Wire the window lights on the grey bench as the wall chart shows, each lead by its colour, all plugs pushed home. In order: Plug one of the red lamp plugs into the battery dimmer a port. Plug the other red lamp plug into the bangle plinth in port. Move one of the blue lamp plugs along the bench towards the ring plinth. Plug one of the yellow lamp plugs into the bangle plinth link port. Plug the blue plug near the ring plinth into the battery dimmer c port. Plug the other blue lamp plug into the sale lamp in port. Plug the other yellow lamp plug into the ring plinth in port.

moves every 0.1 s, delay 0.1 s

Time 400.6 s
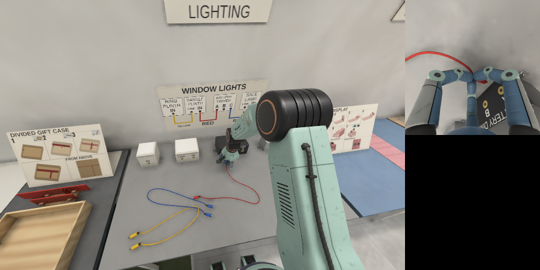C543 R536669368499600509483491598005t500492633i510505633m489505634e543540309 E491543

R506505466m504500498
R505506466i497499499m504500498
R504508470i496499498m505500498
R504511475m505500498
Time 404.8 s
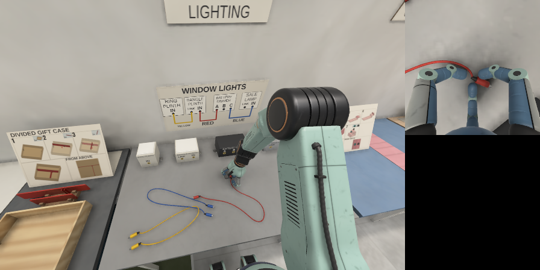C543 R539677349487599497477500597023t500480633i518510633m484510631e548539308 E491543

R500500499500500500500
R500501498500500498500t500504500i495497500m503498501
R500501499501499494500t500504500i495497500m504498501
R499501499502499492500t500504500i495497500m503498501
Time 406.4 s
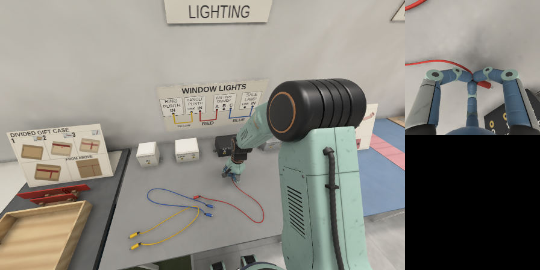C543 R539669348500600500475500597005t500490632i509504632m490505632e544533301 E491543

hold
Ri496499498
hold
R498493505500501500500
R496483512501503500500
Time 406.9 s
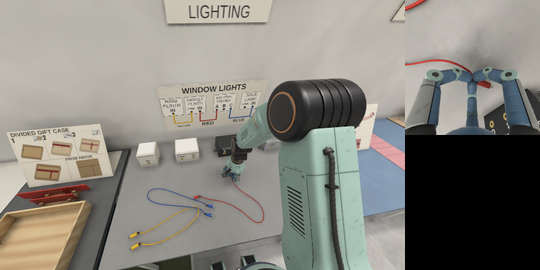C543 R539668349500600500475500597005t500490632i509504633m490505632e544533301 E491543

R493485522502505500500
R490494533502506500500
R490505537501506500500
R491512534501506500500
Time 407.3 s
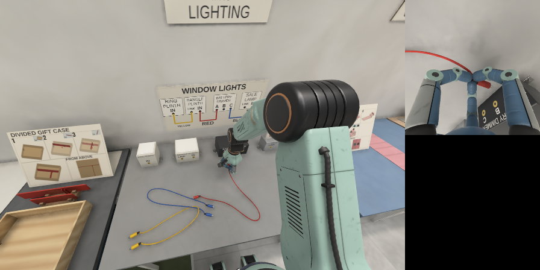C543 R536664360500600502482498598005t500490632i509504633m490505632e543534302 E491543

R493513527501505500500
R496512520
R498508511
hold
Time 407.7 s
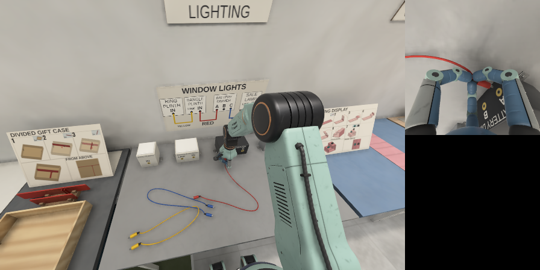C543 R533669371500600502488498599005t500490632i509504633m490505632e542543310 E491543

hold
R500500499501500500500
R500500500
hold
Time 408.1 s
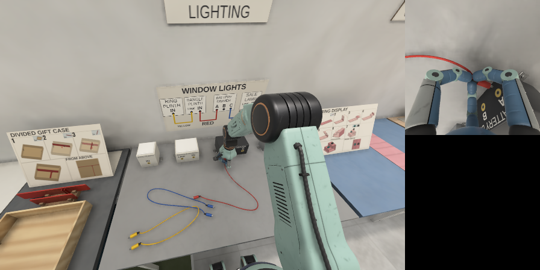C543 R533670371500600503488497599005t500490632i509504633m490505632e541543311 E491543

R501500501
R503500504501500500500
R504500507
R504501509501500501500
R503501508501500501500
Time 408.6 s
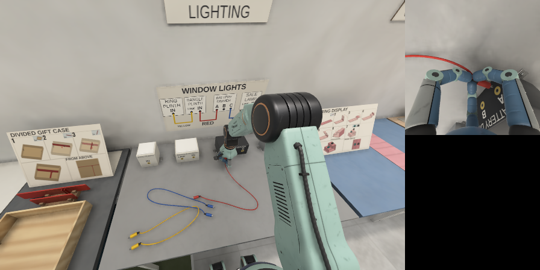C543 R534670373500600504488496599005t500490632i509504633m490505632e542544311 E491543

R502500507
R500500506
R499500506
R499500506501499500500
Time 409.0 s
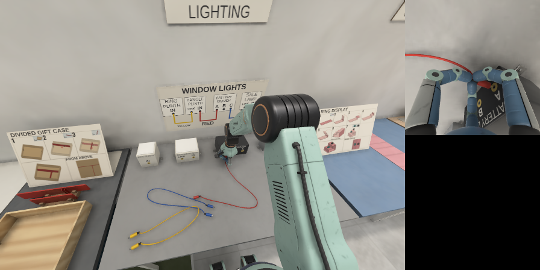C543 R535670376499600505488495599005t500490632i509504633m490505632e542545313 E491543

R499500507502499500500
R499500509502500500500
R498499511502500500500t500502499
R498499512502499500500m504501498
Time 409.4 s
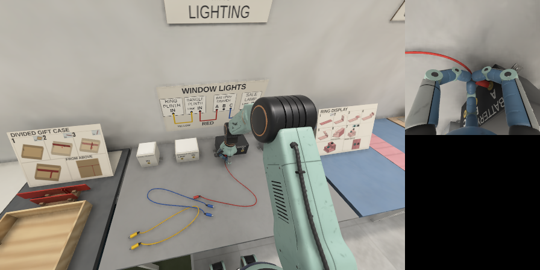C543 R534670379499600507487493599005t500489632i509502632m490503632e542546314 E491543

R498498512t500504498i496501498
R498498511t500505497i495502498m505502498
R498499509
R499498508
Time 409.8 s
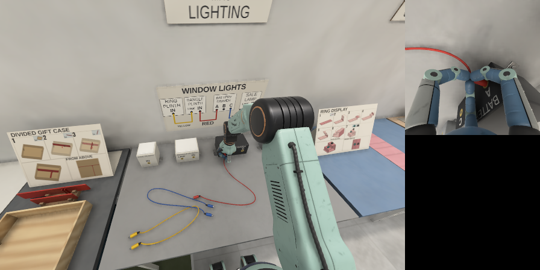C543 R534670382499600508486492599005t500487634i508499631m489500631e542547315 E491543

R500499504
R500500501
hold
Rt500506497m505502498
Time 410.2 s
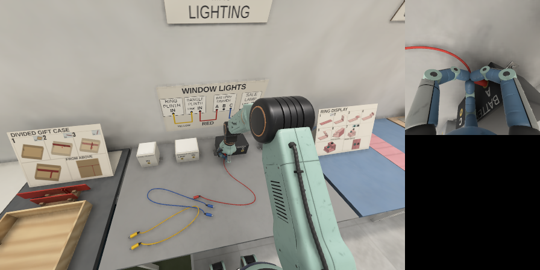C543 R534670381499600508486492599005t500487634i508500631m490501631e542547314 E491543

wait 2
R500500502t500505497i496501498m504501498
R500499501t500501498i500503500m501503500
R500498501t500496499i506507501m496506501
R500496500t500493499i509508501m493507501
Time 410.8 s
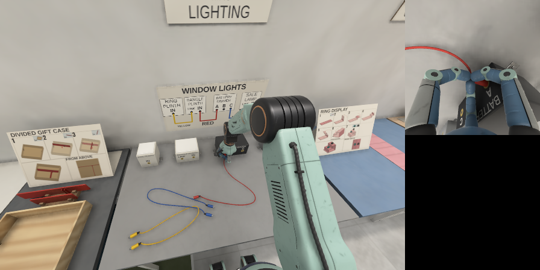C543 R534670381499600508486492599005t500488633i508501632m490502632e542547314 E491543

R500492499t500493499i509509501m493508501
R501488497t500496500m495507501
R501481490i502502500
R500476482500499500500m499502500
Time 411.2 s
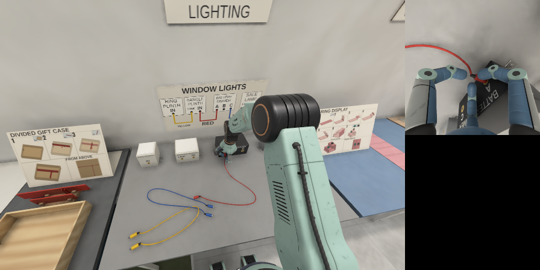C543 R534666380499600509486491599024t500480632i517510632m483510632e542544312 E491543

R497475474500492501500m501499500
R492479467499484501500
R487486465497476501500
R483491466496471502500
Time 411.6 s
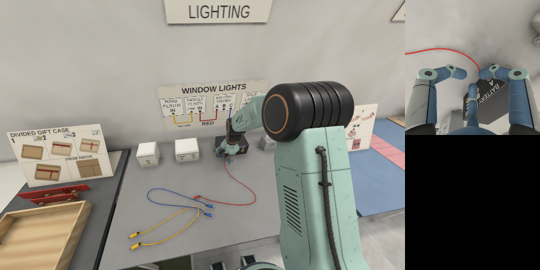C543 R533656369497600509474491596025t500480633i518510632m482511633e543533302 E491543

R479495468496469502500
R477497469497468501500
R475499471497469501500
R473500472496469501500
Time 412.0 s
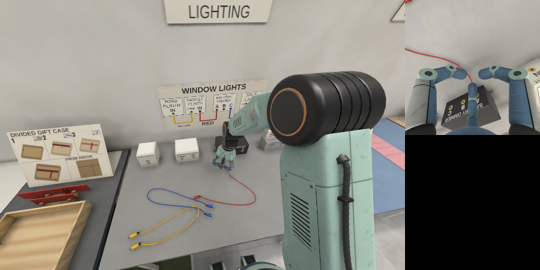C543 R524653354493600502434494575025t500480633i518510632m483510633e541528294 E491543

R473502473496469500500
R472502474496469500500
R470502473496469500500
R470503475497469499500
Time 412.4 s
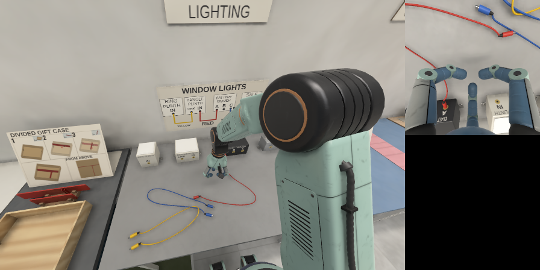C543 R512654341494600493407497535025t500480633i518510632m483510633e536527291 E491543

R470504476497469499500
R471505478497471499500
R476506482498478499500
R482506486498485499500
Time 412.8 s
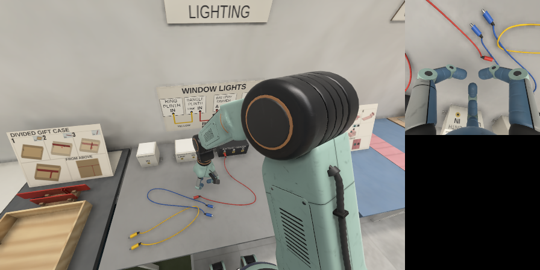C543 R499655331501599488400499490025t500480633i518510632m483510633e529527290 E491543

R490503493499493500500
R497501498
R500500500500500500500
hold
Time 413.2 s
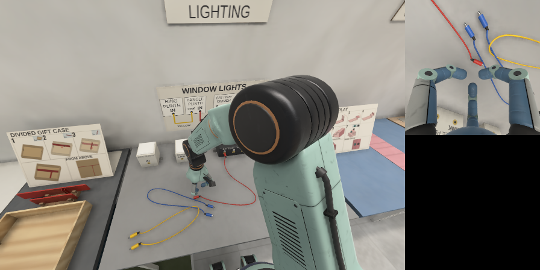C543 R494657327503599487403500476025t500480633i518510632m483510633e525528289 E491543

hold
R502516496500498500500
R504532493500497501500
R504537494500497501500
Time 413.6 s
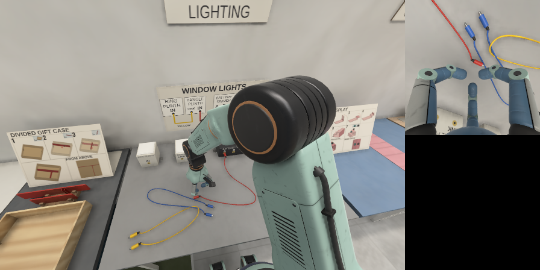C543 R495660326504599487403500475025t500480633i518510632m483510633e524530291 E491543

R503536496500497500500
R502530498
R500520500
R500510500
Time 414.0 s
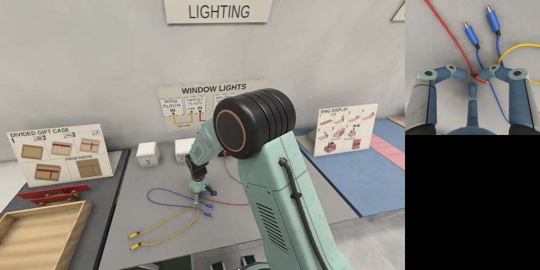C543 R496675324504599486404500471025t500480633i518510632m483510633e520537298 E491543

hold
hold
R501501498t500505500i496497500m502498502
R502500497501501500500
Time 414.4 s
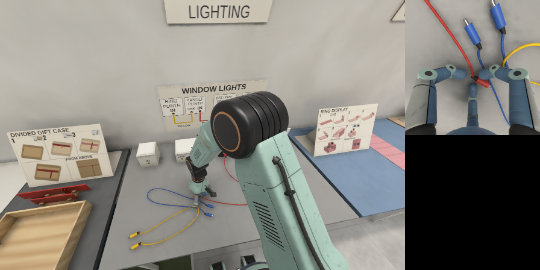C543 R496677325503599487404500471024t500480633i518510632m484510631e519539299 E491543

R502500497503502501500t500504500i496498500m503498501
R501501498506502502500t500504500i496498500m503498501
R500502499508503502500t500504500i496498500m504498500
R500502500508503502500t500504500i499500500m501499500
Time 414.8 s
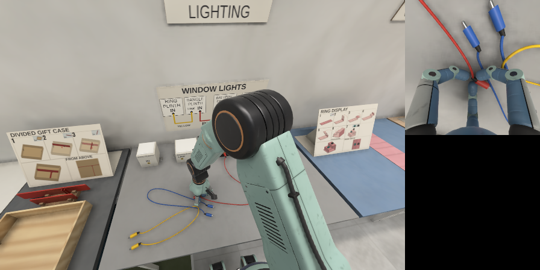C543 R496677324501600492404499473014t500486633i513508633m487508632e520537298 E491543

R501501500505502501500t500500499i498499499m501499500
Rt500502498i495497497m504497497
R500497500i494497497m505497497
R500492500
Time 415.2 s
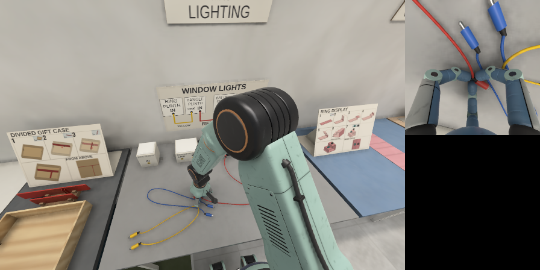C543 R496677324499600500403499476010t500489631i513507632m488506632e520535296 E491543

R500482500
R500475500i497499499m503500499
R500482500
hold
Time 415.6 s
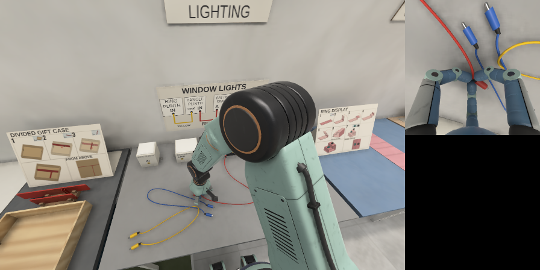C543 R496670324499600500403499476007t500490631i511505632m489505631e523531292 E491543

hold
hold
R499492505500509500500
R497486510500519500500
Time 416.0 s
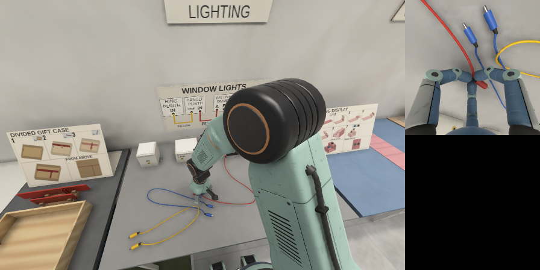C543 R496669324500600500403500476007t500490631i511505632m489505632e523530291 E491543

R494486517500525501500
R493491523500528501500i496499498
R493495527500530501500i495499498m504499498
R493498526500529501500t500501500
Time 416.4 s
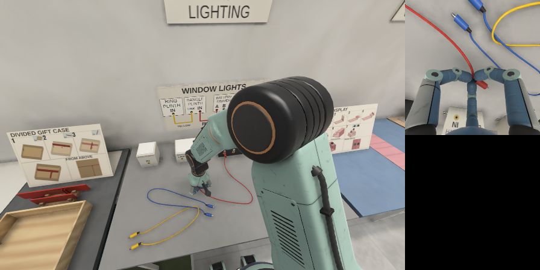C543 R494663331499600500401499512007t500490631i511505632m489505632e525529291 E491543

R492499527501529501500m505499498
R492501527501530501500i495499497
R493502527501530501500i495498497
R494504527501529500500t500502500m505499498
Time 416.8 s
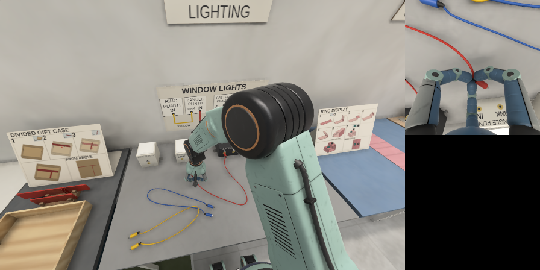C543 R490663343498600501416497554007t500490631i511505632m489505632e523534296 E491543

R494505527501529500500
R494506526501529501500i495498497m504499498
R494507525501528501500
R495507524502524500500t500501499
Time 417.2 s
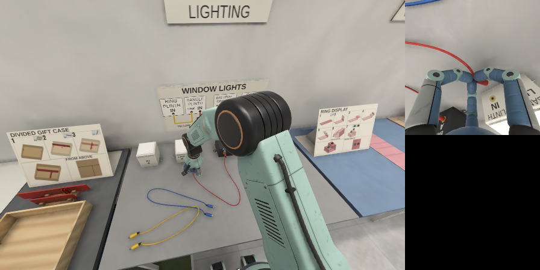C543 R488665355498600503449497586004t500492631i510505632m491504631e521540302 E491543

R496508521501515500500i495498497
R497508519
R498505512501501500500t500501500i495498498m503500499
Ri496498498
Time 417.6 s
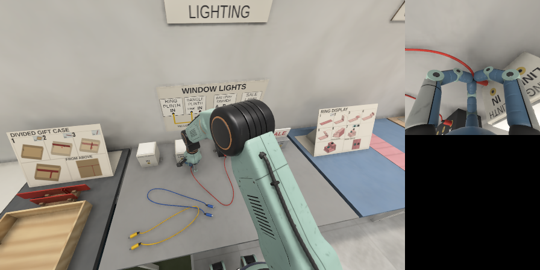C543 R486668365499600504471496596004t500492631i510505632m491503631e519547307 E491543

hold
hold
R502500500505502502500
R504500501510504503500
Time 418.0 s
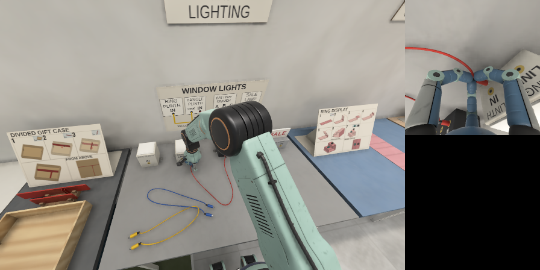C543 R485669366499600505471495596004t500492631i510505633m491503632e519548307 E491543

R504500502512504503500
R503501502511503503500
R501500503
R500500505502500501500
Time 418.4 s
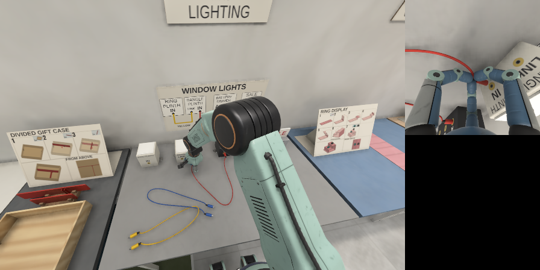C543 R487669367495598520477479595004t500492631i510505633m491503632e520543304 E491543

R499500506
R499500506
R499500507498501499500
R499500509497502499500
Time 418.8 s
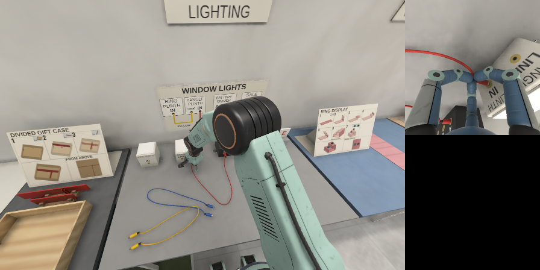C543 R486669369494597522477477595003t500492631i510505633m491503632e520544305 E491543

R498499511497502499500i495498498
R498499511497502500500i495499497
R498499511t500503499i494500497m504501498
R498499512
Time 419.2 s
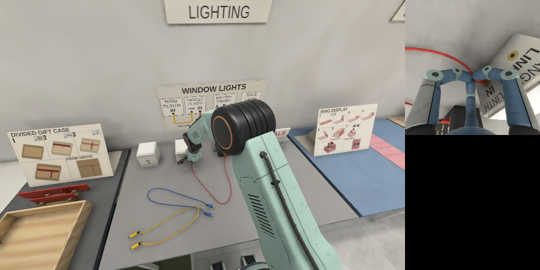C543 R486669372496598517480483596004t500489632i510502632m491501631e520547308 E491543

R498499510
Ri494501497
R498499505
R499500502
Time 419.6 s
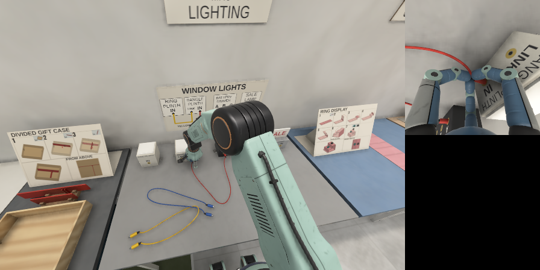C543 R486669374496599516480483596005t500488633i510501632m491500631e520548308 E491543

R499500502
hold
hold
R500500501t500503498i496501497m503501498
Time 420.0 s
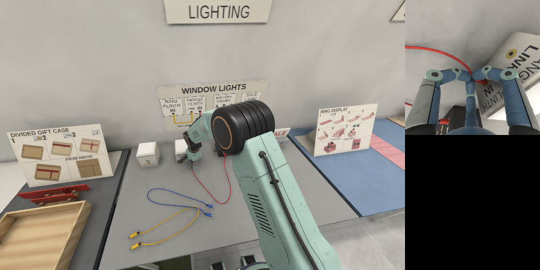C543 R486669373496598517480483596005t500489633i510502633m491501631e520547308 E491543

R500499500t500498499i500503499m499504500
R500498500t500493500i505506500m494507501
R500496499t500491501i507507500m492508501
R500492498i506507501m493508502
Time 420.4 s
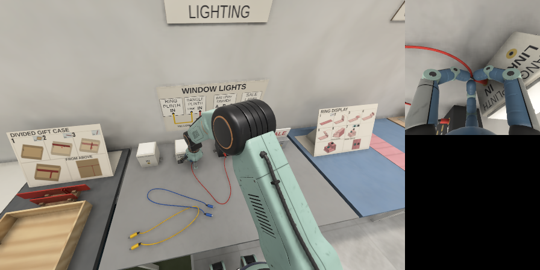C543 R486668372496598517480482596013t500485632i513505632m487505632e520547307 E491543

R501487496t500497500m496504501
R502481490i501502500m499501500
R503476483500502499500
R504477476499510498500
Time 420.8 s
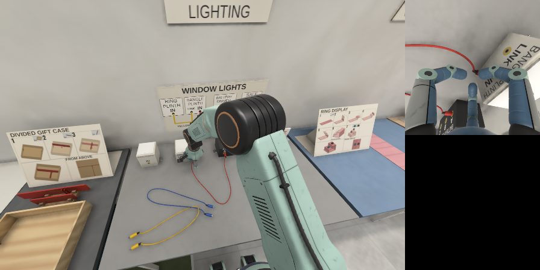C543 R487662369496598517480482596024t500480632i517510633m483511633e521542304 E491543

R506481472498518498500
R507487473497526497500i500499500
R506492474496531496500
R506495475496532496500
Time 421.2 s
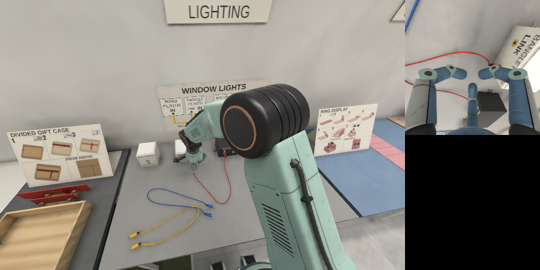C543 R490654357505599514511485598024t500480632i517510632m483510632e523534296 E491543

R507496475496532497500
R509498475495532497500
R509499475495532498500
R509500474495532499500
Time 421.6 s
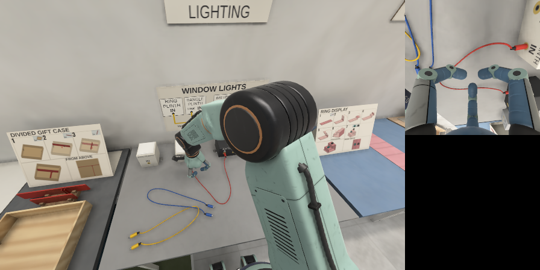C543 R494653346514599503556490582024t500480632i517510632m483510632e522532292 E491543

R509501475495532499500
R510502475494532500500
R511502475494532501500
R511502475495532501500
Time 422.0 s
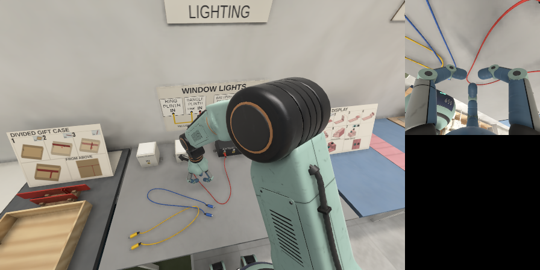C543 R498653334512599489588495547024t500480632i517510632m483510632e525530291 E491543

R511503475495531501500
R511504476495531502500
R511505477496530503500
R509506481497522502500
